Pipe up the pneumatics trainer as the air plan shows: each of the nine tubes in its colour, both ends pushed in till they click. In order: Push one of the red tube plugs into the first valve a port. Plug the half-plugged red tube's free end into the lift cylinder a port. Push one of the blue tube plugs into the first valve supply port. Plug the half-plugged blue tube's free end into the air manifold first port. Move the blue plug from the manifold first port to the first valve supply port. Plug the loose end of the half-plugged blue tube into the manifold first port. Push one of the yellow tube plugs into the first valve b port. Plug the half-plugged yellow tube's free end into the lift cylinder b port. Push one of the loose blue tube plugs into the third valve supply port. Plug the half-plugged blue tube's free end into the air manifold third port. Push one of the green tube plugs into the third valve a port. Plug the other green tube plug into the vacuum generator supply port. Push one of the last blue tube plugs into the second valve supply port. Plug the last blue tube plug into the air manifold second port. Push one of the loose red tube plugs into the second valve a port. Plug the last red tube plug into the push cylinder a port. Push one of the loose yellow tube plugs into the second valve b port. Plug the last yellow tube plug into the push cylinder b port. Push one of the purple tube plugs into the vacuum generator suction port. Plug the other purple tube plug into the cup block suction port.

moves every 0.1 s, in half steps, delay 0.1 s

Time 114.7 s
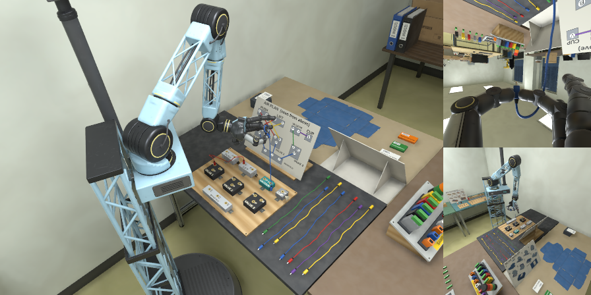C541 R526737543595521478523497597005t500484658i530598676m500512660r470595676e475610560

R479394555510492482500
R458410571511488486500i500498501
R442430587512484490500
R437446594512480492500
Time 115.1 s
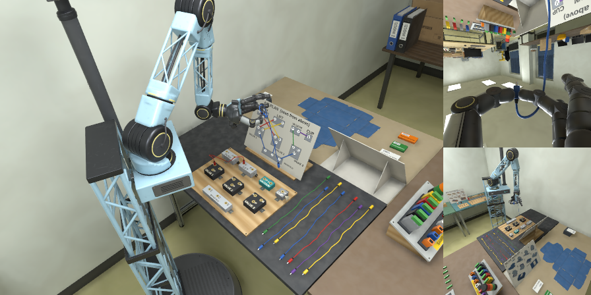C541 R521716555598512486516487598005t500484658i530596676m500512660r470595676e463594554

R434462599513480494500
R433472603515480497500
R431478603514480501500
R429482602514478501500
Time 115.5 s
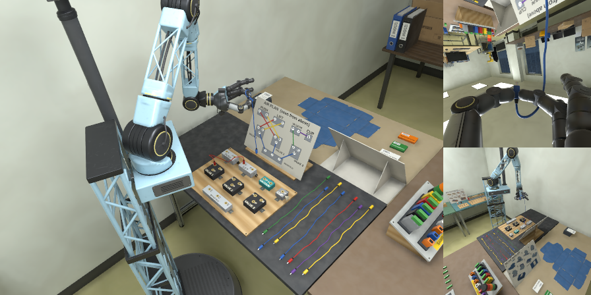C541 R505708579599510502500476597005t500484658i530595677m500512660r470595676e449588555

R431486603516480503500
R431492605515480505500e473502513
R431494605515482505500
R431496603515482505500
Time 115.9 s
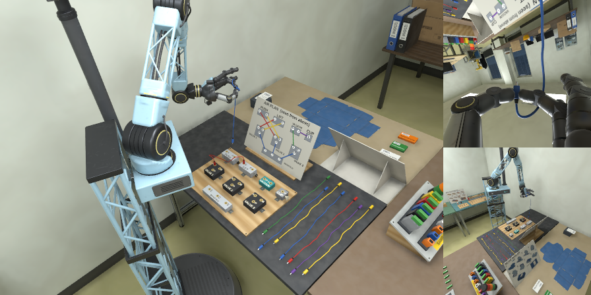C541 R490705601598512517488465593005t500484658i530595677m500512660r470595676e442588558

R429498602515482507500
R429500602515484509500
R431502605516484511500
R431504605516486511500
